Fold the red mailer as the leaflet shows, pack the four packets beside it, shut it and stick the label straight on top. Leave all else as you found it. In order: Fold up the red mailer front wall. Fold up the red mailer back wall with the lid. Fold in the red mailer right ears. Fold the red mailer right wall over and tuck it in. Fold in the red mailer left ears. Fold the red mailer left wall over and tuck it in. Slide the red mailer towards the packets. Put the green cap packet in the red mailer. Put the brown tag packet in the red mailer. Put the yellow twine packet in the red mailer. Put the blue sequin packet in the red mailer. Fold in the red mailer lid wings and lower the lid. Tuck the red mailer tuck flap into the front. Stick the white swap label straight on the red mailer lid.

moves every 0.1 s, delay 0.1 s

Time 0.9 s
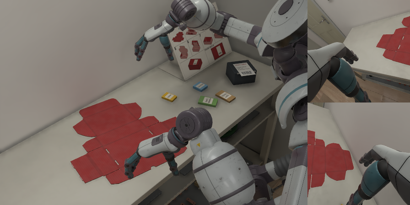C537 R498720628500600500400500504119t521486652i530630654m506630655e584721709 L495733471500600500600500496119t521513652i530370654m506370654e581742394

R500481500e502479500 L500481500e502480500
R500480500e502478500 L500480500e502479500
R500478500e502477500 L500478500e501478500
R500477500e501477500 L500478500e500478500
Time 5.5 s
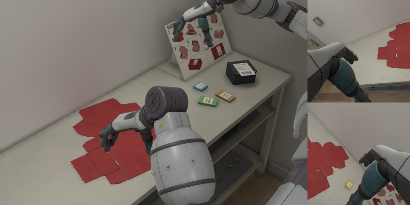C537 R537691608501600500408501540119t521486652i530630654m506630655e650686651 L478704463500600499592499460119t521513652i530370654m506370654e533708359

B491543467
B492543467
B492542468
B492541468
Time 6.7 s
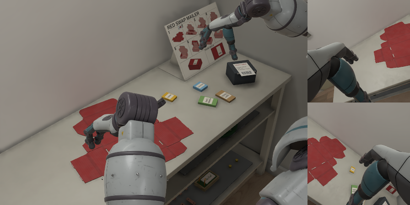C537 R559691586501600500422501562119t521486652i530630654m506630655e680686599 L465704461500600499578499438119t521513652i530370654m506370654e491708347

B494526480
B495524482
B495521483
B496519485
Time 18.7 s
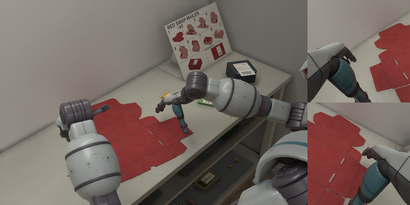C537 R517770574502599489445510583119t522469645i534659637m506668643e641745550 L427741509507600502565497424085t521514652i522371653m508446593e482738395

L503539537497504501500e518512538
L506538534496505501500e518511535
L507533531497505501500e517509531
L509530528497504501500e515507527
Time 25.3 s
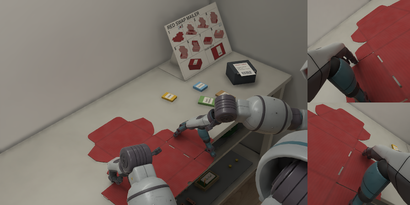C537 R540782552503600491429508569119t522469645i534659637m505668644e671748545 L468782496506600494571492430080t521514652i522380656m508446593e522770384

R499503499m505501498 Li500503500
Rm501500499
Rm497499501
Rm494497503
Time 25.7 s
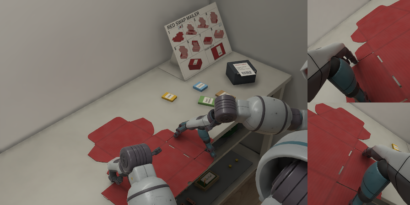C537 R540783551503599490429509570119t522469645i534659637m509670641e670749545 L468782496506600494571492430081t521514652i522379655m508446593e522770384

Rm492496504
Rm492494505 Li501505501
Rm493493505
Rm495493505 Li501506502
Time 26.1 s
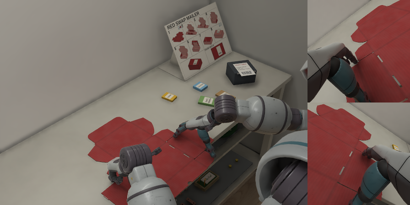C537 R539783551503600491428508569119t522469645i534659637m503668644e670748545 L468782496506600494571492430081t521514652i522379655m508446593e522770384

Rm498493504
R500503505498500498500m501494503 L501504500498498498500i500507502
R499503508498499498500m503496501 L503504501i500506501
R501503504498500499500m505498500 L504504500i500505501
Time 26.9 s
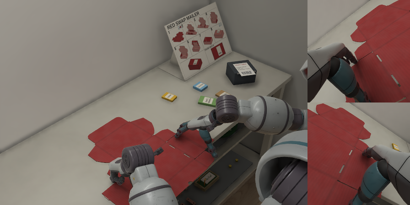C537 R541783550503599490429509570119t522469645i534659637m510670641e672748545 L470782496506600494571492430082t521514652i521378655m508446593e523771384

R502501497m494495505 Li502504501
R500501500m492493506 L501503499
Rm491491507
Rm493489507
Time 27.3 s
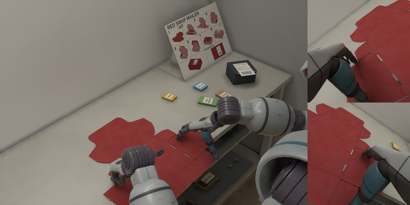C537 R542783548503599490429509570119t522469645i534659637m505671642e673749544 L470782495506600494570491430082t521514652i522378655m508446593e523771382

Rm495489506
Rm499493504
Rm504496501
Rm508499500 Li500505501
Rm510500499
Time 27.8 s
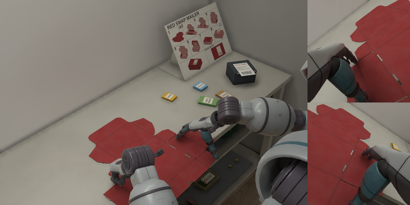C537 R542783548502600491429508570119t522469645i534659637m503668644e673749544 L470782495506600494570491429082t521514652i522378655m508446593e523771382

Rm510498500
hold
Rm502496503
Rm495495504
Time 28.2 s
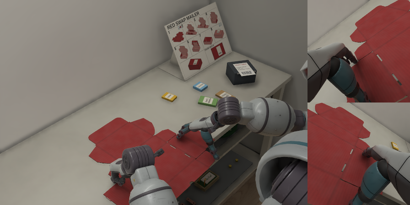C537 R543783548503599490430509571119t522469645i534659637m512669641e673749543 L470782495506600494570491429081t521514652i522378655m508446593e523771382

R499499502499498499500m489495505 Li501505501
R499494508499496499500m489495505
R498492516499495499500m489495505
R492494521m493498502 Li501506501
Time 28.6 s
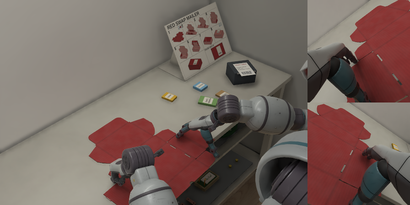C537 R542781550503599490427509568119t522469645i534659637m502665646e673748544 L470782495506600494570492429082t521514652i522378655m508446593e523771382

R488501518m501502498
R490509510m506504496 Li501507502
R497513503m507504497
R502509497500500500500
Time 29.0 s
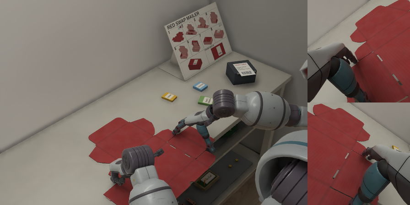C537 R539783556504599489426510567119t522469645i534659637m503667644e670747547 L470782495506600494570492429081t521514652i522379655m508446593e523771382

R505505493m505501499e505499500
R505504492m507499500
R506503493m507497501 Li501506501
R506502492499499499500m505494503
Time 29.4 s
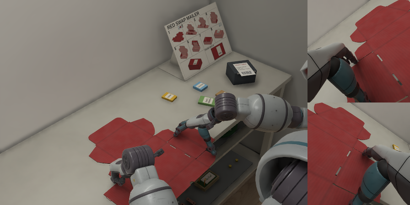C537 R541784554503599490426509567119t522469645i534659637m508672640e672747546 L470782495506600494570492429081t521514652i522379655m508446593e523771382

R506502492m501490506 Li501505501
R506502492m497487508
R506502493m494489507
R504503495m491491506
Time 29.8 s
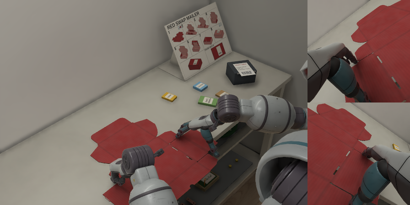C537 R543783551503600491426509567119t522469645i534659637m508668643e674747545 L470782495506600494570492429081t521514652i522379655m508446593e523771382

Rm492493505
Rm493495504
Rm497496504
Rm501498502
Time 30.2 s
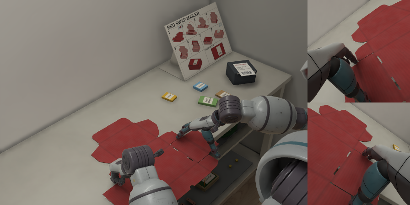C537 R543783550503600491425508566119t522469645i534659637m502667644e675747545 L470782495506600494570492429081t521514652i522379655m508446593e523771382

Rm505499501
Rm508500499
Rm509501498
Rm509502496
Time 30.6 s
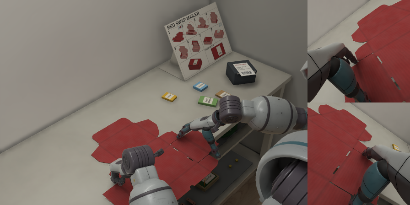C537 R544783551503600491426508567119t522469645i534659637m507668643e676747545 L470782495506600494570492429081t521514652i522379655m508446593e523771382

Rm506501498
Rm502499500
Rm497497503
Rm493495505
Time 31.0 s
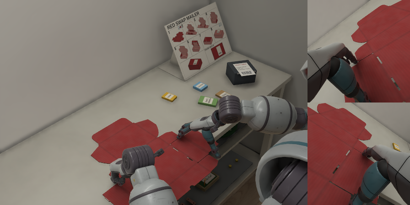C537 R544784551503599490426509567119t522469645i534659637m510670640e675747545 L470782495506600494570492429081t521514652i522379655m508446593e523771382

Rm490495505
Rm489494505
R500497499498502499500m491493505 L500499500i500505501
R498489496498506499500m495492505 L499491501498501499500
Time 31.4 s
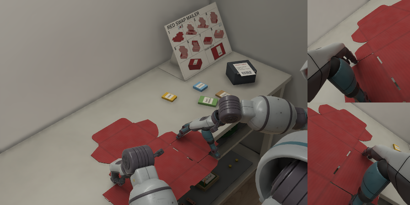C537 R543783550503600491426508566119t522469645i534659637m501669643e675747545 L470782495506600494570492429081t521514652i522379655m508446593e523771382

R491482492499501499500m503493504 L513479497503501504500
R483479489501490499500m510499500 L537469489511500511500i500495499
R479484489503478500500m508504497 L560472484516500516500i499489498
R480493490504469502500m504506496 L570480487518500518500i499488497
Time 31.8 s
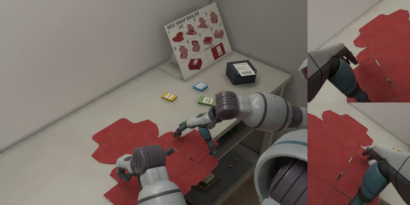C537 R539777547504600491422509562119t522469645i534659637m505662647e670747546 L479773493497600503570504429080t521514652i522381655m508446593e526772378

R481501493505464503500 L573489492518500519500
R481505495505463503500 L573494494518500518500
R480504495504463503500 L567500496519500519500e586500449
R480504494504462503500 L559509499520500520500e592493452
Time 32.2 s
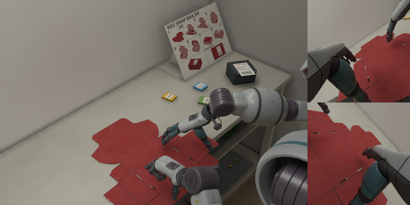C537 R531777545504600500402503518119t522469645i534659637m506667644e667742552 L506768490473592527565539434085t521514652i521371653m508446593e554778359

R480504494504462503500 L543524503519500519500e592488462
R481505494505463503500 L524539505517500517500e590486480
R481504495505463503500 L511539504512501512500e569489494
R480505495504463503500 L506524502e538494500
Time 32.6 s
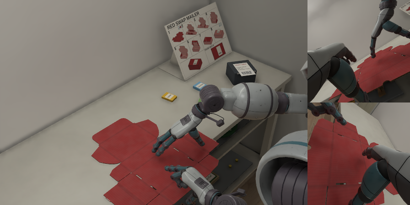C537 R523778542498600508406501466119t522469645i534659637m506667644e660735558 L519777492452573548552568448085t521514652i521371653m508446593e589774344

R484508496503471502500 Le512498500
R492514498
R499520499
R501520500
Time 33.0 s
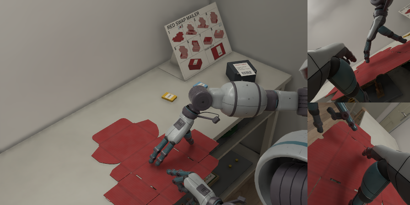C537 R517783541493599510422501438119t522469645i534659637m506667644e651733560 L520780492451571550550571450085t521514652i521371653m508446593e599772344

R501514500500500500500 L500500500
R501510500t501501500
Rt503502501m500501499
Rt504504502
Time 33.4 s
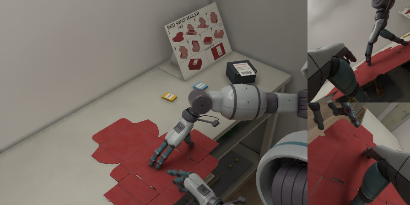C537 R517785541493599511421501438119t521467643i534659637m506668643e651734559 L520780492451571550550571450085t521514652i521371653m508446593e599772344

hold
Rt504506503m501501501
Rt504507504m502500502
Rt504508504i499497503m502499503
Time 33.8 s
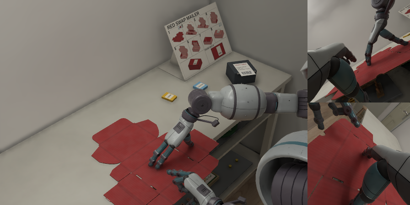C537 R517785541493599511422502438119t522468644i534659637m506670642e651734559 L520780492451571550550571450085t521514652i521371653m508446593e598772344

L499501502
hold
hold
hold
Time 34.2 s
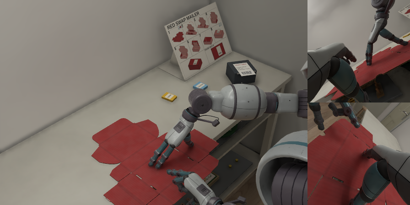C537 R517785541493599511422501438119t522469644i534657639m506670644e651734559 L520780493451571550550571450085t521514652i521371653m508446593e598773344

L495500507e484504502
L490500513e469507504
L486501516e461509507
L487501514e470507508
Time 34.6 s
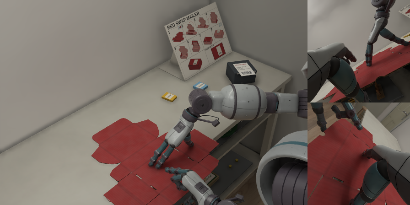C537 R517785541493599511422501438119t522469644i533657639m506670644e651734559 L518780496450571550550571450085t521514652i521371653m508446593e593774345

L492493509e480505507
L496483505e485502504
L496477505498500498500e477503506
L492475508496499496500e466505513
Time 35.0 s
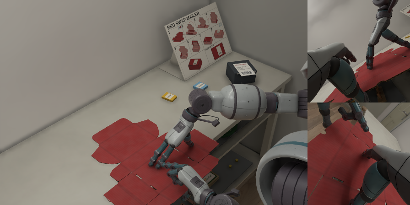C537 R517785541493599511422501438119t522469644i533657639m506670644e651735559 L515776499451571550550570450088t521516651i521371653m508446593e583776348

L486475513493499493500t500496501e455508524
L482477518490500490500
L479481522487501487500t501493503
L476485525485500484500t501492503
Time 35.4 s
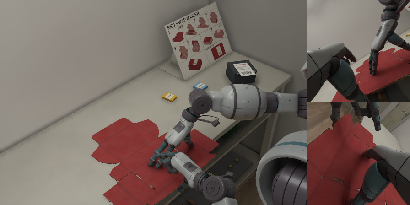C537 R517785541493599511421501438119t522469644i533657639m506670644e651735559 L510768503458581542557559443089t521518650i521371653m508446593e568779356

L474491527484500483500t501491503
L473496528484500483500e452497567
L473502528485500485500t501493502e450491558
L473506527487500486500e457489552
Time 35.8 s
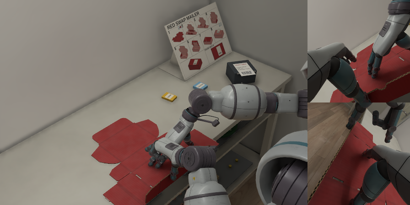C537 R517785541493599511421501438119t522469644i533657639m506670644e651734559 L501766513477595523567532433086t521514652i521371653m508446593e549780381

L475511525490500488500t501494502e469490542
L478513522492500491500t501493502e473489530
L483515518495500495500e479491517
L486516513497500497500t501492502
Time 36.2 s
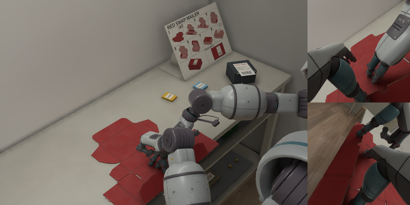C537 R517785541493599511421501438119t522469644i533657639m506670644e651735559 L493770521491599509570513430086t522514652i521371653m508446593e534776398

L491517508t501493502
L493516506
L496515504t501488504
Lt501486504
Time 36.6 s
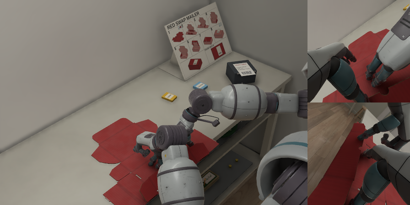C537 R518785541493599511421501438119t521469644i533657639m505670644e651735559 L491773523494600506570508429091t521520650i521371653m508446593e531774401

Lt501484505
L498510501t502483505
L504500496504503504500t502482505
L510488492506506506500t502481505
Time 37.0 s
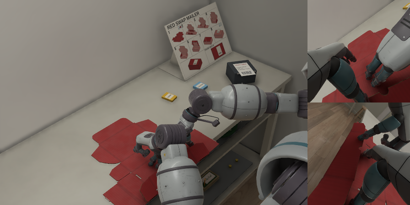C537 R518785541493599511421501438119t521469644i533657639m505670644e651735559 L491773523495600505570507429090t521518650i521371653m508446593e531774402

L510478489507508506500
L505470490507508505500t501489502
Rt503498500i502505496m501505495 L498467491505508504500t500497501
Rt503496499 L496469492504508504500t499501499
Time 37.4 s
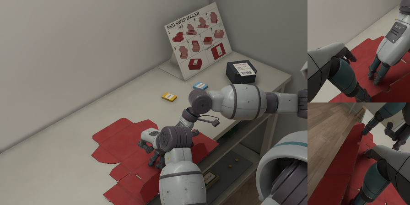C537 R517785541493599511421501438119t522469644i533657639m506670644e651735559 L494763519490599513561517423073t523502655i521371653m508446593e529774396

Rt503496498m501505495 L496480495t499508498
Ri502505496m501504495 L499493498502502501500t499510498
Rt503499499i501505496m500497502 L500500501t499510498
Rt504502501i501505496m499493504
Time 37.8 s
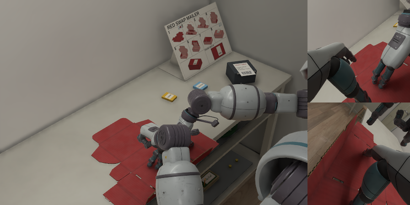C537 R517786541494599511422502438119t522466643i535661636m507676638e650735559 L493756518488598517556521420082t522511653i521371653m508446593e525772393

R502507502t501505503i499500500m499493506
Rt504505503m499490507
Rt504505503i499497502m499488508 L495502500500505500500t500496501i500503501
Ri500497502m499486509 L487504497500514500500t500492502i500506502
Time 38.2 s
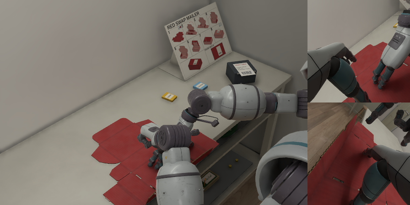C537 R517785541494599512422502438119t522467643i534662635m506671641e650735559 L493756518488598518556521420085t522514652i521371653m508446593e525772393

Rt504506503m500486508 L480505494501520500500t500489501i500509502
Rt504508504i500499501m501487507 L477505493502522500500t500489500i500511501
R502505502 L478505493502523500500t500489500i500511500
R502498502 L478505493502523500500t500490500i500510500
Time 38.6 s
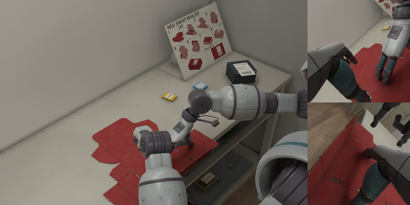C537 R517785541492599511422501437119t523467643i534660637m505667644e651735559 L486758516492597521532523408066t522501653i522383655m508446593e516767384

R503492501 L478505493503523499500t500490500i500509500
R505489499t503498499m501508495 L478505492503524499500t500489500i500510500
R508490498t502492497m501514492 L477506491503524499500t500489500i500510500
R513494497t500495498m500511494 L476508491503524499500t500490500i500510500
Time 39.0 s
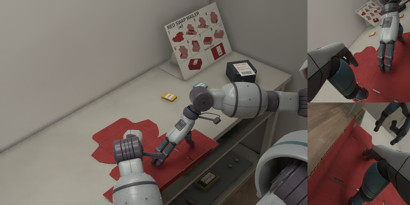C537 R519782541493599510422501438119t526471645i534659637m506663646e652734560 L478760513500597525501525403048t522488653i522395655m508446593e503758374

R517499496t497499500m500502499 L476510494504524499500t500491500i500510500
R519501496t496499499m500498501 L477512497506523498500t500496499i500506499m500500499
R516504496 L477516501507520497500t500503500i500501500m500499500
R511507497 L477520504507518497500t500501500i500502500
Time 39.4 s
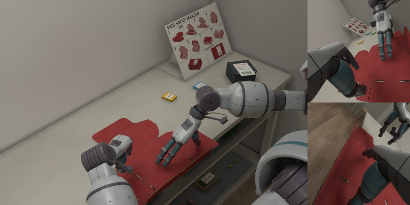C537 R525781539493599510422501438119t524470645i534659637m506669643e658733560 L469764511510595530471532410033t522479653i522406655m508446592e495751373

R506511499 L475524507507519496500i500501500m500500501
R502512500499499500500 L473527509508519496500t500489499i501511499m500500498
R500511500 L479526509508515497500t500499500i500501500m500500501
R500510500t499500500 L490520505504508499500t500498500i500501500
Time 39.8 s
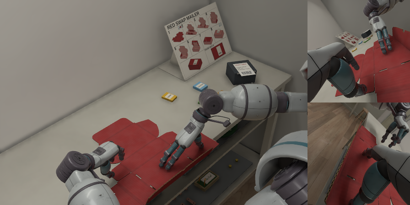C537 R527785539492599510422500437119t523468644i534659637m506669643e661733560 L459773514524590536451544424028t522476653i522410654m508446592e492750385

R501510500500500500500t503500500 L499515502i499496500m500500501
Rt503501501 L501514500
Rt504504502m500498502 L501512501
Rt504506503m500497503 L500508501
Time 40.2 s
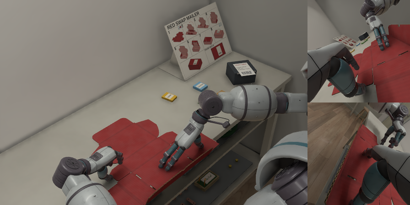C537 R527785539493599511422502438119t523467643i534660637m506669642e660734559 L458779515526589537448546427029t522476653i522407654m508445593e493750390

Rt504508504i500501499m500496503
Rt504508504m501496503 Lt499504501
R500509501t504508504i500499500m501495503
L501506503t499505501
L503505505501500499500t499506501
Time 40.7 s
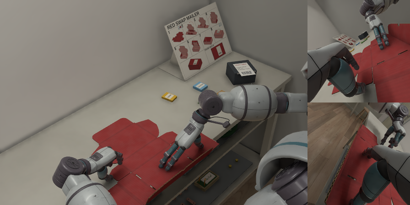C537 R527785539493599511422502437119t523468644i534660637m505669643e660734559 L458779515525590536448544427027t522474653i522407654m508446593e493750390

L506504507t499506501
L509505510t499506500
L510505511t499505500
L507504508
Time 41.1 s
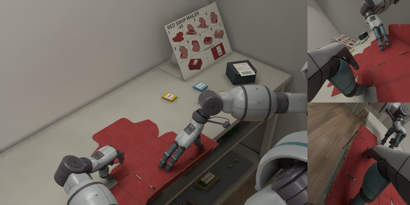C537 R527785539493599511422501437119t523468643i534659637m505668643e660734559 L460779516525590537448545427031t521477653i522407654m508446593e493750391

L504503505
L502502503t501500501
L502499503t502498501
L502495503t502496501
